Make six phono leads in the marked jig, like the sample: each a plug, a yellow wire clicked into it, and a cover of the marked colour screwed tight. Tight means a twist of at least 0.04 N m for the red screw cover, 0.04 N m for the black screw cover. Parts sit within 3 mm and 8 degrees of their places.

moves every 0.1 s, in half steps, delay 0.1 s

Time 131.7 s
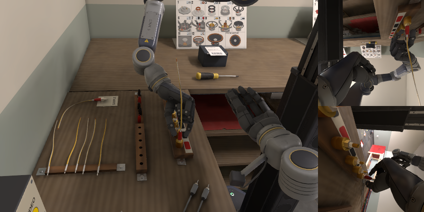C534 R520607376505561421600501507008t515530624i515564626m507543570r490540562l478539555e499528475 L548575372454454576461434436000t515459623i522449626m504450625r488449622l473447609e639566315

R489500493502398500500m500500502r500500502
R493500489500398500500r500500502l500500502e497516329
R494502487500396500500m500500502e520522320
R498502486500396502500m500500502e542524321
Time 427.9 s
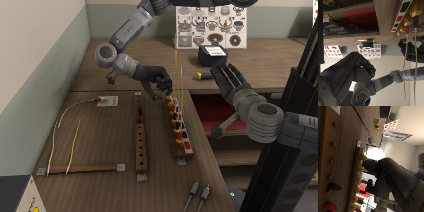C534 R511605416560553440571499571009t517529606i518563608m506543574r490541566l479539559e502540479 L545575407454454576461434436000t515459623i522449626m504450625r488449622l473447609e628578315

R502506486496484499500t500504499i500497499m500500498r500500498l500500499
R502504488498486498500t500501500i499500500m500500499r500499500l500500501
R503502492498486498500t500502499i500497499r500500499l501500500
R505502491498486500500t500501501i500501501m500500501r500500501l500500501
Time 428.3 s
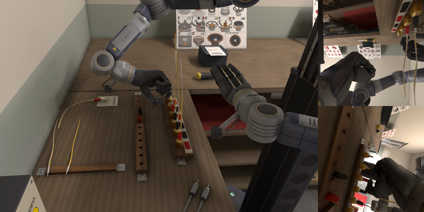C534 R511606413568551447562500579008t517530606i518562607m506543573r490540565l479539559e499541471 L545575407454454576461434436000t515459623i522449626m504450625r488449622l473447609e628578315

R507504491500488500500t500502500i500499500l500500499
R511504491500488500500t500501501i500501501l500499500
R513504490500486500500i500501500
R515504488500486500500l500500501e492494471
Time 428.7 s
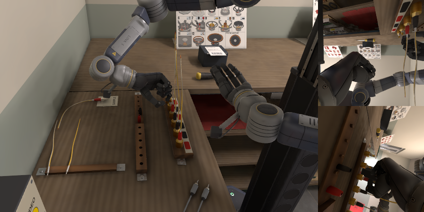C534 R513607411573550454553500585006t517531606i518562608m506543574r490540566l479539559e498542466 L545575407454454576461434436000t515459623i522449626m504450625r488449622l473447609e628578315

R519506488500486500500m500500501e492488471
R519504490500488502500e493488475
R519504492500490500500e495490478
R517502494500494500500
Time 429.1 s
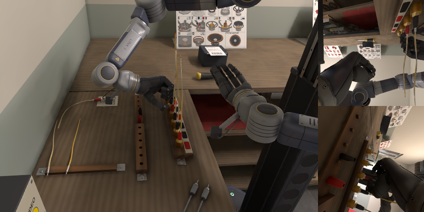C534 R516608409577550462544500590006t517532607i518563608m506543574r490540566l478539560e496540460 L545575407454454576461434436000t515459623i522449626m504450625r488449622l473447609e628578315

R513502494500496500500
R508500497
R504500500
hold
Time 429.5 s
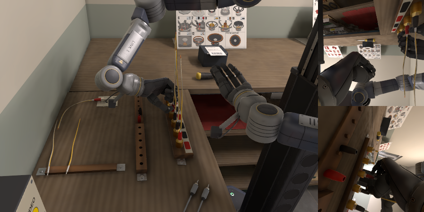C534 R519609408579550465541500591006t517532607i518563608m506543574r490540566l478539560e496540458 L545575407454454576461434436000t515459623i522449626m504450625r488449622l473447609e628578315

hold
hold
Rt500505500i500495500
hold
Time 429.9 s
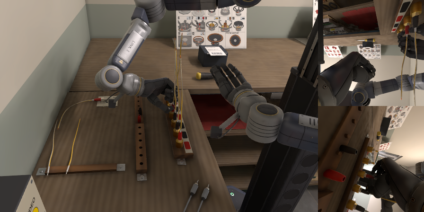C534 R519609408579550465541500591006t517532607i518563608m506543574r490540566l478539560e496540458 L545575407454454576461434436000t515459623i522449626m504450625r488449622l473447609e628578315

R502498500i500495500
Rt501499500i501495500
Rt501502497i501495497m500500499l501500499
Rt501510493i502489493m500500497r500500497l501500497
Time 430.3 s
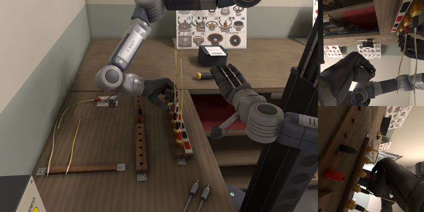C534 R519609408579550465541500591001t517535607i518558608m506543574r490540566l478539560e496540458 L545575407454454576461434436000t515459623i522449626m504450625r488449622l473447609e628578315

Rt502518489i503485489
Rt502519489i504483489m500500497r500500497l501500497
Rm500500497r500500497l501500497
Rt502516491i503484491m500500497r500500497
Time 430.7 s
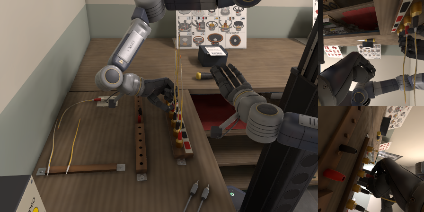C534 R519609408579550465541500591000t518536605i519556607m506543571r490540563l479539557e496540458 L545575407454454576461434436000t515459623i522449626m504450625r488449622l473447609e628578315

R502502502500510500500t501512493i502488493m500500497r500500497l500500498
R502504502500542500500t501508496i502492495m500500497r500500497l500500498
R502504502500570502500t501510495i501489494m500500497l500500498
R502504504498582502500t502512493i500487492m500500497r500501498l500501498
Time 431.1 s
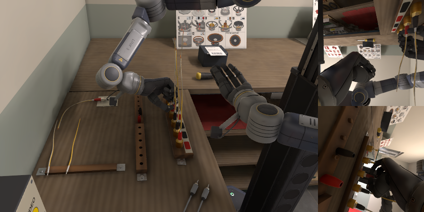C534 R519609408574550454553499585000t517536606i522557608m506543567r491540559l479539554e497540464 L545575406454454576461434436000t515459623i522449626m504450625r488449622l473447609e628578315

R502504502498584500500t502515492i500485491m500500497
R502502500500584500500t503517490i500484490m500501498r499501499e574506622
R502500500500584500500t504518489i504483489r499501499l500501499
R502500500500584500500t505520488i504482488m500501499
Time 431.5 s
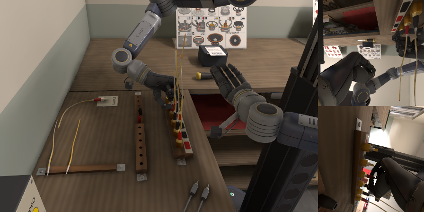C534 R518609407533550420592500538000t515536606i519556607m506544564r490541557l479540552e509542491 L545575407454454576461434436000t515459623i522449626m504450625r488449622l473447609e628578315

R502500500498572500500r500501499l500501499
R500498500498542500500r500501499
Rt505520487
hold
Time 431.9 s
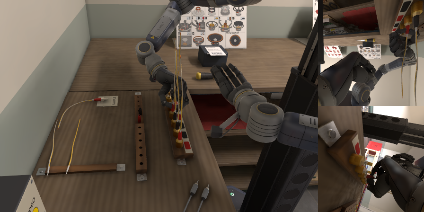C534 R517609406492550414600500490000t515536607i519556607m506545563r490542556l478541551e527544508 L545575407454454576461434436000t515459623i522449626m504450625r488449622l473447609e628578315

hold
hold
Rr500501500
R498498500500494502500t504516490i503486491m500500502r500500501l500500501
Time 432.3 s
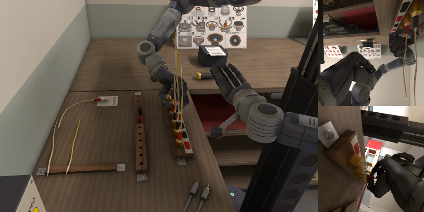C534 R517609406491550414599499490000t515536607i519556607m506545563r490542556l478541551e527544508 L545575407454454576461434436000t515459623i522449626m504450625r488449622l473447609e628578315

R496498502500454502500t503506497i501496497m500499506r500499502l501498503
R496498502500412502500t502497501i499505500m500499509r500498505l501498505
R496498500502392502500t502495501i499507500m500499508r500498508l501498507
R498498496502390500500t502494501i499507501r500499507
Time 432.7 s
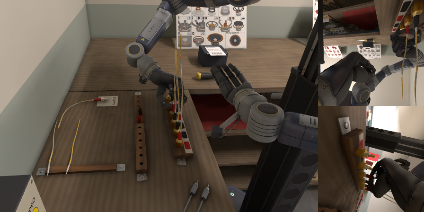C534 R517609407520550416597500524000t516535607i519557607m507543569r490541559l479540554e515543497 L545575407454454576461434436000t515459623i522449626m504450625r488449622l473447609e628578315

R501498496500390500500t501497499i499504500m500500502l500500503e418490329
R503498496500398500500i500501500m500500502
R504498498502436500500t500501499i500499500l500500501
hold
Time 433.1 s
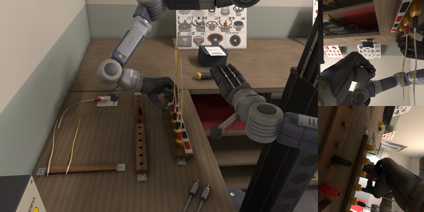C534 R519609408575550457550500587008t518531607i518564608m507543574r490540566l479539559e497541463 L545575407454454576461434436000t515459623i522449626m504450625r488449622l473447609e628578315

R502500504500496502500
hold
hold
Rt500501500i500498500
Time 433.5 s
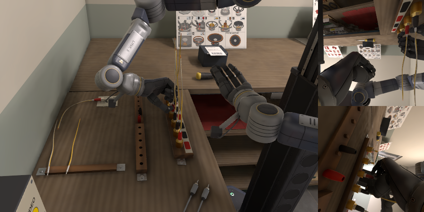C534 R519609408579550465541500591007t518531606i518563608m507543575r490540566l479539560e496540458 L545575407454454576461434436000t515459623i522449626m504450625r488449622l473447609e628578315

Rt500504500i501495500
Ri501495500
Rt500503500i501495500
Rt500502500i501495500
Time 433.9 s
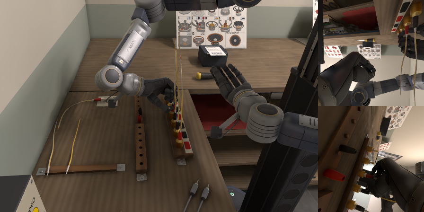C534 R519609408579551465541500591002t518534606i519559608m507543575r490540566l479539560e496540458 L545575407454454576461434436000t515459623i522449626m504450625r488449622l473447609e628578315

Rt500499499i500498499
Rt501507495i501492494m500500498r500500498l500501498
Rt502515491i503486490m500500497r500500497l501500497
Rt502519489i504483489m500500497r500500497l501500497
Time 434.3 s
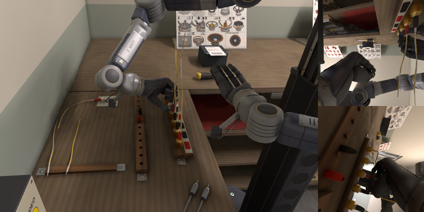C534 R519609408579551465541500591000t518534606i519556607m507543574r490540565l479539559e496540458 L545575407454454576461434436000t515459623i522449626m504450625r488449622l473447609e628578315

R502500500m500500497r500500497l501501497
R502502500i504482488m500500497r500500497l501500497
R504502501498526500500t502519489m500500497r500500497l500500498
R504504501498560500500m500500497r500500497l500500498
